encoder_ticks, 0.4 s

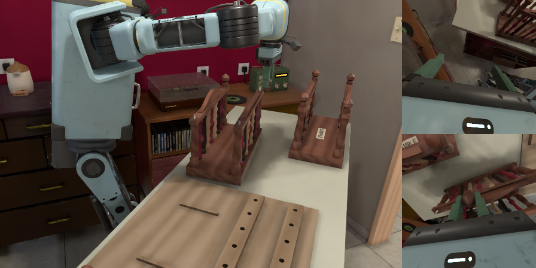R joints 111 42 -100 90 -81 89 -85, 503 -252 273, 0 -1 -100, -75 -66 1, 28. L joints 127 104 -110 137 96 -60 -7, 339 350 296, 49 -42 -77, -64 -77 0, 110. Torso joints 512. Base. Camera -118 -1178 585, 35 84 -42, 93 -37 2
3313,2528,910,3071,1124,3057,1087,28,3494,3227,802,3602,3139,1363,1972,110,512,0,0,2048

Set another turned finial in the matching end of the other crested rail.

3327,2349,923,2903,1162,3081,1098,0,3493,3226,800,3601,3139,1364,1972,110,512,0,0,2048
